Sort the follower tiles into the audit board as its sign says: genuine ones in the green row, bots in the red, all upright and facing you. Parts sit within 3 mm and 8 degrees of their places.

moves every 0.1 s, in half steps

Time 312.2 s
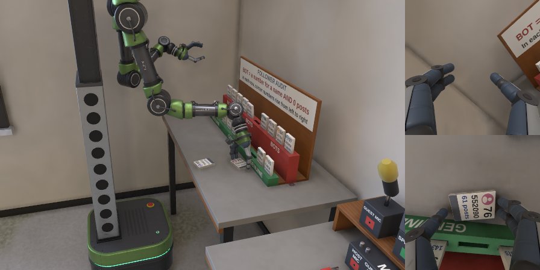C525 R549703604500600500450500587091t500445645i512554647m488553647e454636617 L500615789598494520517574435065t500542645i512459647m488459647e399640723

R499520498
R498512500
hold
hold
hold
R498502500t500505500i500496500m500496500
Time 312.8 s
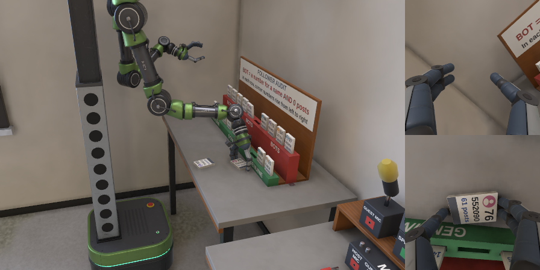C525 R549705604501600501450500587092t500445645i512554647m488554647e454636617 L499615789598494520517574435065t500542645i512459647m488459647e399640723

R500502500t500506500i500495500m500495500
Ri500495500
Rt500506500i500494500m500495500
Ri500494500m500494500
Ri500494500
Rt500505500i500496500m500496500
R498498500t500513500i500490501m500490501
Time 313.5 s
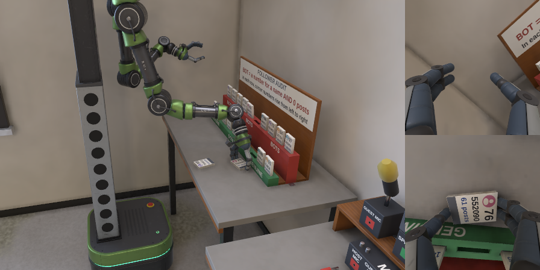C525 R549705604500600501451500587081t500452645i512550646m488550646e455636617 L500615789598494520517574435065t500542645i512459647m488459647e399640723

R498486500t500521498i500484500m500484500
R498468493t500519498m500485500
R497442468502492500500t500518498
R495424435505484503500t500516499i500486500m500486500
R494430398507474504500t500514499i500487500m500487500
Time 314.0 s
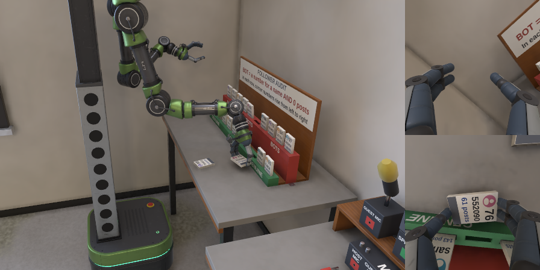C525 R549696598499600502446498584079t500454645i512550646m488550646e453637616 L500615789598494520517574435065t500542645i512459647m488459647e399640723

R493450371505468503500t500513499i500488500m500488500
R490478355500466500500m500489500
R488504355497468497500t500512499i500489500
R488528373495474495500
R487544402495480495500
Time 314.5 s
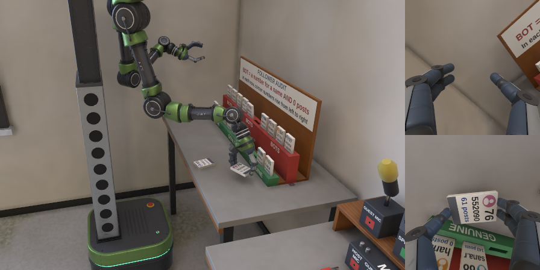C525 R547695572499600502430498571079t500454645i512550646m488550646e453636610 L500615789598494520517574435065t500542645i512459647m488459647e399640723

R490544440495488497500m500490500
R493534469
hold
hold
R498502500
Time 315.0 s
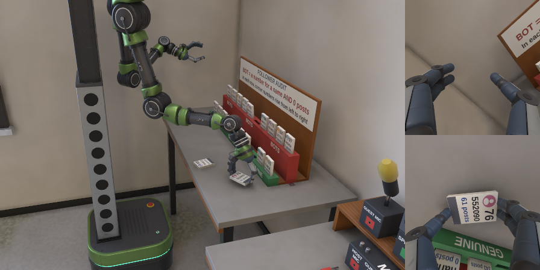C525 R546700566500600500427500568079t500454645i512550646m488550646e453636608 L500615789598494520517574435065t500542645i512459647m488459647e399640723

hold
hold
hold
R498504500
R498510500502500500500
R498516500
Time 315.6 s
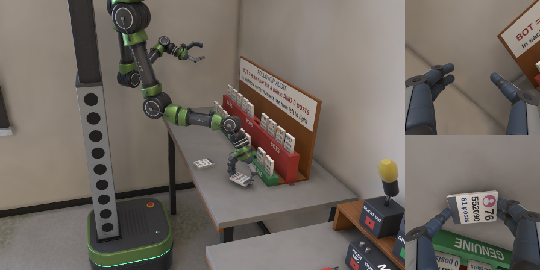C525 R546702566500600501427500569079t500454645i512550646m488550646e453636608 L500615789598494520517574435065t500542645i512459647m488459647e399640723

R500518500
R498514500
R498510500
hold
hold
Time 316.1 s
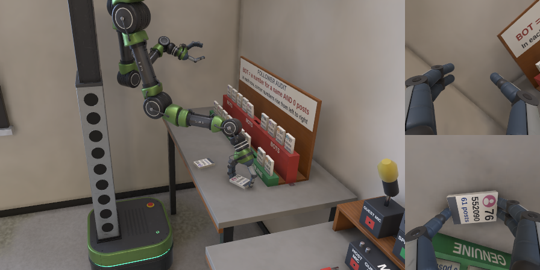C525 R546704566500600501427499569079t500454645i512550646m488550646e454636607 L500615789598494520517574435065t500542645i512459647m488459647e399640723

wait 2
Rt500506500i500495500m500495500
R500496500t500499500i500500501m500500501
Rt500499500i500502500m500502500
R498494500t500498500i500503500m500503500
R498482501t500497500i500503500m500504500
R492466506t500492500i500505500m500505500
R473448533502504500500t500493500i500502500m500502500
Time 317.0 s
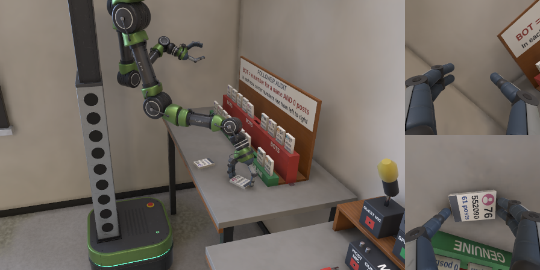C525 R546702566500600501427499569088t500449645i512554647m488554647e453636608 L500615789598494520517574435065t500542645i512459647m488459647e399640723

R449440566503508503500t500496500m500499500
R421448596503514505500i500499500m500499500
R400462613503518505500m500499500
R383476615501522504500
R374486611501524502500
